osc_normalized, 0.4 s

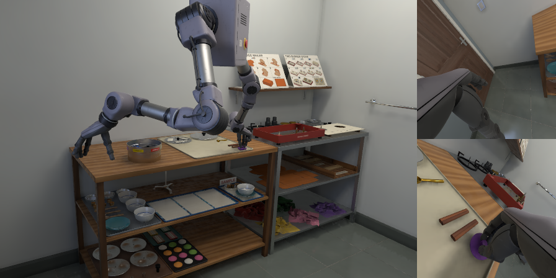R 19 -736 28, -2 -4 -100, -40 -92 4, 9, tips 15 33 125, 21 59 126, 5 57 125, -11 40 66, -27 38 60. L 353 346 232, 0 0 -100, -100 0 0, 96, tips 15 12 123, 26 -105 124, 5 -106 125, -16 -106 122, -40 -102 103. Base. Camera -342 1361 593, 26 -93 -24, -96 -28 3

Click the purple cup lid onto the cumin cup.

[0.093, 0.066, 0.181, 0.000, -0.001, 0.085, 1.00, 0.012, 0.121, -0.042, -0.008, -0.057, -0.019, 0.000, -0.034, -0.022, 0.001, 0.001, -0.016, 0.001, 0.000, -0.010, 0.000, 0.000, 0.000, 0.000, 0.000, 0.000, -1.00, 0.000, 0.000, 0.000, 0.000, 0.000, 0.000, 0.000, 0.000, 0.000, 0.000, 0.000, 0.000, 0.000, 0.000, 0.000, 0.000, 0.000, 0.000]
